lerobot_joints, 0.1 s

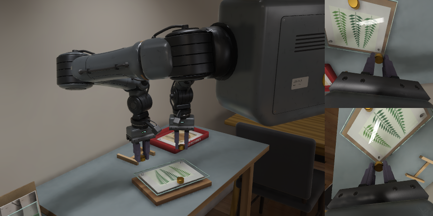R joints 93 0 -124 83 -57 6 -154, 459 14 116, 0 0 -100, 53 85 0, 25. L joints 77 38 -101 100 -73 -13 155, 446 191 116, 0 0 -100, -7 100 0, 25. Torso joints 642. Base. Camera -593 636 682, 84 -43 -32, -46 -89 -1
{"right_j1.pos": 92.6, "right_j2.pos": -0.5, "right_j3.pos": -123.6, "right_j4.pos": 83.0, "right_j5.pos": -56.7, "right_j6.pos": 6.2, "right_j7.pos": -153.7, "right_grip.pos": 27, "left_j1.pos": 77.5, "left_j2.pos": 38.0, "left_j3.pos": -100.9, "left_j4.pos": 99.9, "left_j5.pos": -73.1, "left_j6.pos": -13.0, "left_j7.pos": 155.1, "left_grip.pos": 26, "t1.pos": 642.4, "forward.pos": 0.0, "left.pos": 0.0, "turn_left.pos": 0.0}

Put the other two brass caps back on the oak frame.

{"right_j1.pos": 92.6, "right_j2.pos": -0.6, "right_j3.pos": -123.7, "right_j4.pos": 82.8, "right_j5.pos": -56.7, "right_j6.pos": 6.3, "right_j7.pos": -154.1, "right_grip.pos": 0, "left_j1.pos": 77.5, "left_j2.pos": 38.0, "left_j3.pos": -100.9, "left_j4.pos": 99.8, "left_j5.pos": -73.2, "left_j6.pos": -12.9, "left_j7.pos": 155.1, "left_grip.pos": 0, "t1.pos": 642.4, "forward.pos": 0.0, "left.pos": 0.0, "turn_left.pos": 0.0}
